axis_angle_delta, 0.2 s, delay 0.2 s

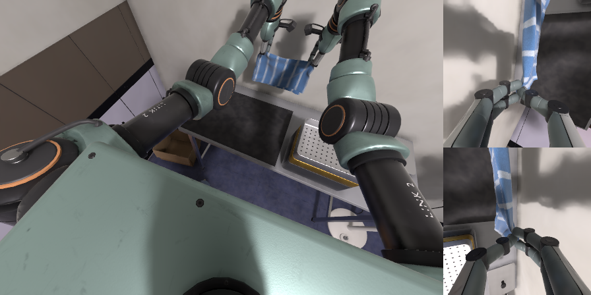R 770 -98 1161, 40 0 -91, 91 0 40, 0, tips 0 -8 144, 12 1 146, -12 2 146. L 768 96 1162, 41 0 -91, -91 0 -41, 0, tips 0 8 144, 12 0 145, -12 -2 145. Base. Camera 115 24 1519, 42 17 -89, 37 -93 0

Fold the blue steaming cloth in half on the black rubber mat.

right position: 0.1 0.2 0.0; thumb: 0.0 2.4 -1.4; index: 0.0 -2.0 -1.1; middle: 0.0 -1.9 -1.1
left position: 0.1 0.2 0.0; thumb: 0.0 -2.3 -1.3; index: 0.0 1.8 -1.1; middle: 0.0 1.8 -1.0
base: -0.5 -0.8 -0.1
